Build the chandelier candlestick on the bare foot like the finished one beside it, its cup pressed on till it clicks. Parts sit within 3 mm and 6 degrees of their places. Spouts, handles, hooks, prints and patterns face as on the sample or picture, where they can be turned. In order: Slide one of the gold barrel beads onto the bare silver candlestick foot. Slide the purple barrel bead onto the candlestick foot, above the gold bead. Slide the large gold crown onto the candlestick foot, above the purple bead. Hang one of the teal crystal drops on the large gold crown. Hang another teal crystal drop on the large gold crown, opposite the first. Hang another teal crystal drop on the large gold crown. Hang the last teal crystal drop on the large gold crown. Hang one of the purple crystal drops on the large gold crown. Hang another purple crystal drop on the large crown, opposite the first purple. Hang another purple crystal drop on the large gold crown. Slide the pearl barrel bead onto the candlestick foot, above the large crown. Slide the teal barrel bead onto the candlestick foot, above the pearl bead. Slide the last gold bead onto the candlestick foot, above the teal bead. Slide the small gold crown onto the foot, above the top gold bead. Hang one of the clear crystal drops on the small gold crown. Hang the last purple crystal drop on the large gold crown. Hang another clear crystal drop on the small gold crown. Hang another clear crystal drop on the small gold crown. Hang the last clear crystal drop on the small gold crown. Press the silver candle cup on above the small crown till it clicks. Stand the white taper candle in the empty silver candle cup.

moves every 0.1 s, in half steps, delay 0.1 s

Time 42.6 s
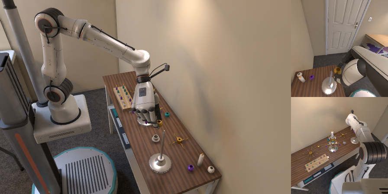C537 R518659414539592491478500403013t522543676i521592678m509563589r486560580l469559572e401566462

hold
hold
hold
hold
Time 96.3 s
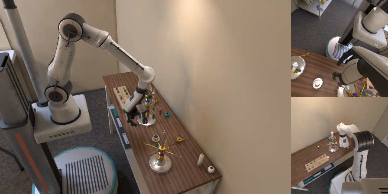C537 R496703461537593497408536484012t530545677i530601678m508557591r486554584l470554577e422571466

R423480591497468505500
R432482596495466505500
R442484604493464507500
R451484610493464507500
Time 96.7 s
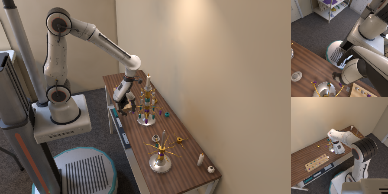C537 R480699482536593501415533460012t530545677i530601678m508557591r486554584l470554577e407567470

R460488614494464509500
R467492617492464510500
R474498622489462508500
R477502625489462508500
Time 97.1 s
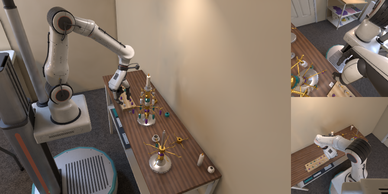C537 R471696507530595503428525435012t530545677i530601678m508557591r486554584l470554577e406568477

R481508624489464508500
R485510624489464506500
R487514623487464507500
R488516619487464505500
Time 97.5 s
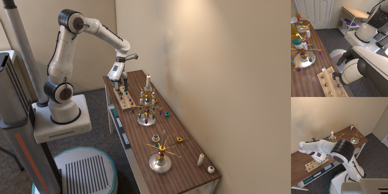C537 R466698534525597500447513416012t530545677i530601678m508557591r486554584l470554577e412573493

R491520612488466502500
R491522606490468502500
R491526594490472502500
R493528583492474500500
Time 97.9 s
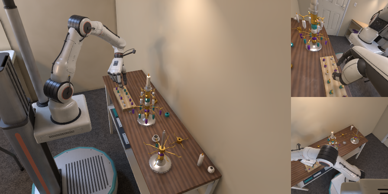C537 R463702557522597495469502405012t530545677i530601678m508557591r486554584l470554577e415585513

R496532568494478499500
R496534552496484499500
R500538531498490498500
R501540514
